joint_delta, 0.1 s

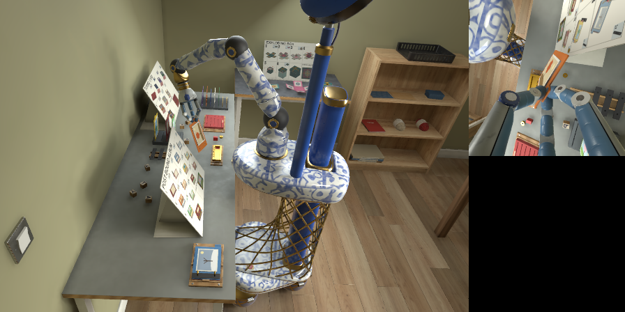R joints 8 31 -9 93 13 83 -12, 441 -58 252, -37 27 -89, 90 -11 -41, 0, tips 0 -9 146, 6 3 145, -5 3 146. Torso joints 592. Base. Camera 67 1292 1060, 10 -80 -59, -98 -17 7

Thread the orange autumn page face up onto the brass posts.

R476485510554540514566518t500521486i480484483m520483482
